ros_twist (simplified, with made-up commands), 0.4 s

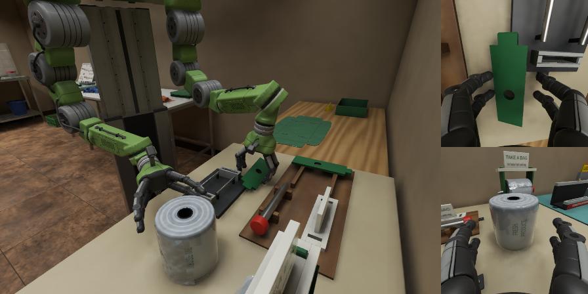R 536 -112 79, 98 -5 -19, -5 -100 0, 126, tips 18 -74 147, 18 74 147, -18 74 147, -18 -74 147. L 470 200 22, -16 -7 -99, -91 -39 17, 72, tips 18 44 146, 18 -45 146, -18 -45 146, -18 43 146. Base. Camera 921 -238 400, -75 51 -41, 58 81 -4

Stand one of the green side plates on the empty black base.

right_twist: {linear: {x: 0.000, y: 0.000, z: 0.000}, angular: {x: 0.00, y: 0.00, z: 0.00}}
right_gripper: {position: 0.126}
right_thumb: {thumb_x: 0.000, thumb_y: 0.000, thumb_z: 0.000}
right_index: {index_x: 0.000, index_y: 0.000, index_z: 0.000}
right_middle: {middle_x: 0.000, middle_y: 0.000, middle_z: 0.000}
right_ring: {ring_x: 0.000, ring_y: 0.000, ring_z: 0.000}
left_twist: {linear: {x: 0.005, y: 0.019, z: 0.005}, angular: {x: -0.04, y: -0.38, z: 0.02}}
left_gripper: {position: 0.070}
left_thumb: {thumb_x: 0.000, thumb_y: 0.000, thumb_z: 0.000}
left_index: {index_x: 0.000, index_y: 0.002, index_z: 0.000}
left_middle: {middle_x: 0.000, middle_y: 0.000, middle_z: 0.000}
left_ring: {ring_x: 0.000, ring_y: 0.000, ring_z: 0.000}
cmd_vel: {linear: {x: 0.000, y: 0.000}, angular: {z: 0.000}}
